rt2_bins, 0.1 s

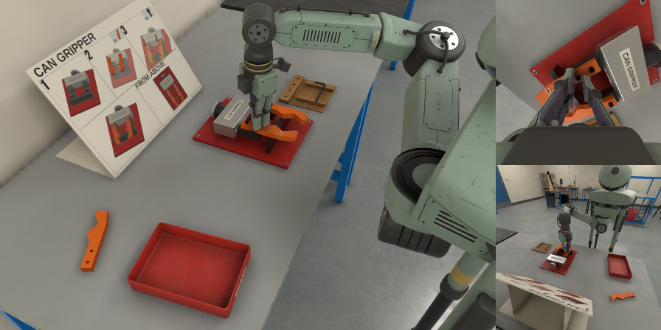R 658 -119 83, 1 0 -100, 95 -31 1, 14. Base. Camera 185 507 712, 45 -55 -71, -79 -62 -2

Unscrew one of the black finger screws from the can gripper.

0 127 129 128 129 128 82 204 128 128 128
